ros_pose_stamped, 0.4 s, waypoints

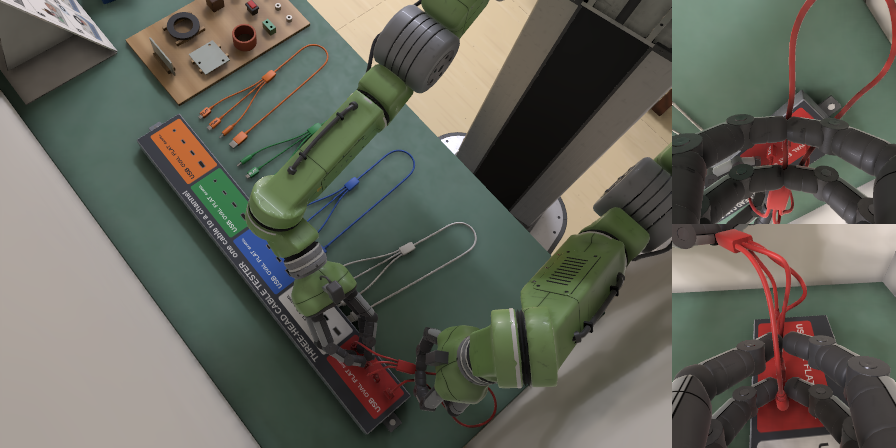R 611 -21 68, 28 85 -45, 95 -30 2, 0, tips 19 -8 147, 18 7 147, -18 8 147, -18 -10 147. L 582 79 122, 9 -15 -98, 86 52 0, 0, tips 18 7 132, 18 -4 132, -18 -6 132, -18 6 132. Base. Camera 782 -5 980, -32 -17 -93, -61 79 6
right_pose: {position: {x: 0.6114, y: -0.0206, z: 0.0677}, orientation: {x: -0.685, y: -0.507, z: -0.427, w: 0.304}}
right_gripper: {position: 0.0000}
right_thumb: {thumb_x: 0.0185, thumb_y: -0.0076, thumb_z: 0.1470}
right_index: {index_x: 0.0184, index_y: 0.0070, index_z: 0.1471}
right_middle: {middle_x: -0.0184, middle_y: 0.0076, middle_z: 0.1465}
right_ring: {ring_x: -0.0184, ring_y: -0.0104, ring_z: 0.1467}
left_pose: {position: {x: 0.5821, y: 0.0788, z: 0.1216}, orientation: {x: 0.489, y: 0.868, z: -0.042, w: 0.077}}
left_gripper: {position: 0.0000}
left_thumb: {thumb_x: 0.0183, thumb_y: 0.0068, thumb_z: 0.1321}
left_index: {index_x: 0.0184, index_y: -0.0040, index_z: 0.1321}
left_middle: {middle_x: -0.0184, middle_y: -0.0056, middle_z: 0.1320}
left_ring: {ring_x: -0.0184, ring_y: 0.0062, ring_z: 0.1323}
base: {forward: 0.0000, left: 0.0000, turn_left: 0.000}

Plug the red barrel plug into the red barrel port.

right_pose: {position: {x: 0.6115, y: -0.0204, z: 0.0676}, orientation: {x: -0.685, y: -0.507, z: -0.427, w: 0.304}}
right_gripper: {position: 0.0175}
right_thumb: {thumb_x: 0.0185, thumb_y: -0.0177, thumb_z: 0.1470}
right_index: {index_x: 0.0184, index_y: 0.0166, index_z: 0.1470}
right_middle: {middle_x: -0.0184, middle_y: 0.0174, middle_z: 0.1466}
right_ring: {ring_x: -0.0184, ring_y: -0.0162, ring_z: 0.1467}
left_pose: {position: {x: 0.5821, y: 0.0788, z: 0.1215}, orientation: {x: 0.489, y: 0.868, z: -0.041, w: 0.077}}
left_thumb: {thumb_x: 0.0186, thumb_y: -0.0212, thumb_z: 0.1043}
left_index: {index_x: 0.0184, index_y: 0.0334, index_z: 0.0887}
left_middle: {middle_x: -0.0184, middle_y: 0.0335, middle_z: 0.0885}
left_ring: {ring_x: -0.0184, ring_y: -0.0316, ring_z: 0.0893}
base: {forward: 0.0001, left: 0.0001, turn_left: 0.000}
